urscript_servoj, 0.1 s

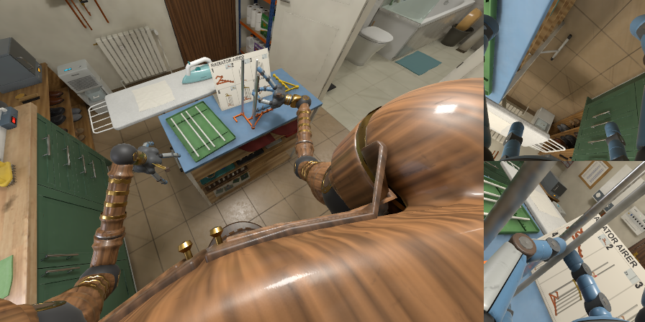R joints 47 27 -16 68 96 -80 4, 793 -431 215, 67 74 0, 74 -67 0, 2, tips 0 -10 177, 140 0 162, 0 11 177, -140 0 162. L joints 69 29 -88 119 23 -95 29, 640 210 100, 38 -7 -92, -92 2 -38, 195, tips 0 110 179, 110 0 179, 0 -110 179, -110 0 179. Torso joints 488. Base. Camera 95 -28 854, 43 -20 -88, -42 -91 0
servoj([0.8219, 0.4781, -0.2710, 1.1869, 1.6820, -1.4017, 0.0783]) # right
rq_move(253) # right
set_thumb([0.000, -0.010, 0.177]) # right
set_index([0.140, 0.000, 0.162]) # right
set_middle([0.000, 0.011, 0.177]) # right
set_ring([-0.140, 0.000, 0.162]) # right
servoj([1.2067, 0.4995, -1.5368, 2.0715, 0.4021, -1.6507, 0.5147]) # left
rq_move(0) # left
set_thumb([0.000, 0.110, 0.179]) # left
set_index([0.110, 0.000, 0.179]) # left
set_middle([0.000, -0.110, 0.179]) # left
set_ring([-0.110, 0.000, 0.179]) # left
set_torso([0.488])
set_base([0.000, 0.000, 0.0000])

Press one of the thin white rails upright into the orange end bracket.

servoj([0.8199, 0.4794, -0.2693, 1.1725, 1.6829, -1.4029, 0.0659]) # right
rq_move(255) # right
set_thumb([0.000, 0.020, 0.153]) # right
set_index([0.133, 0.000, 0.167]) # right
set_middle([0.000, -0.033, 0.137]) # right
set_ring([-0.133, 0.000, 0.168]) # right
set_base([0.000, 0.000, 0.0001])
